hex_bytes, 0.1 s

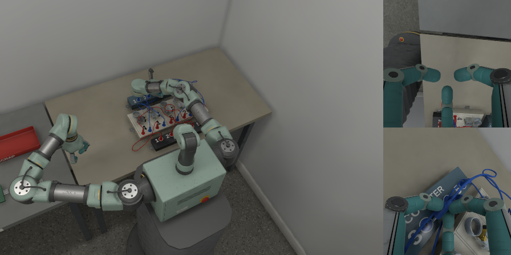R 7 1459 1300, 54 58 61, 79 -10 -61, 9, tips 0 -15 133, 8 7 131, -9 7 131. L -365 1353 758, 0 100 0, -91 0 42, 24, tips 0 20 133, 17 -10 132, -17 -10 133. Base. Camera 1540, 9 81 57, 99 -11 0

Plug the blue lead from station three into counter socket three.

7C27E68147EF7F77E7FFF800800800800800800800800800800800800800800800D4B800800800800800800800800800800800800
